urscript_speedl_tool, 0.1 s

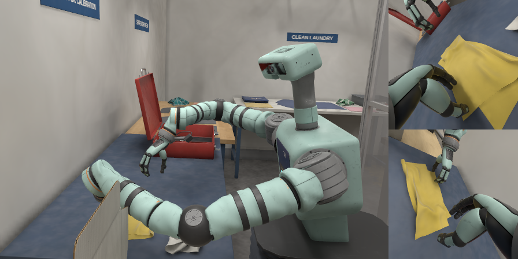R -122 423 1147, 0 100 0, -84 0 -54, 43, tips 13 11 104, 18 67 105, 3 68 105. L -213 508 945, 0 100 1, -3 1 -100, 44, tips 13 -11 104, 18 -67 105, 3 -68 105. Base. Camera 528, 1 23 97, 100 -4 0

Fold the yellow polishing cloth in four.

speedl(in_tool([0.000, 0.000, 0.000, 0.00, 0.00, 0.00]), a=5) # right
rq_move(117) # right
set_thumb([0.000, 0.000, 0.000]) # right
set_index([0.000, 0.000, 0.000]) # right
set_middle([0.000, 0.000, 0.000]) # right
speedl(in_tool([-0.002, 0.000, 0.035, 0.00, 0.00, 0.00]), a=5) # left
rq_move(116) # left
set_thumb([0.000, 0.000, 0.000]) # left
set_index([0.000, 0.000, 0.000]) # left
set_middle([0.000, 0.000, 0.000]) # left
set_base([0.000, 0.000, 0.00])
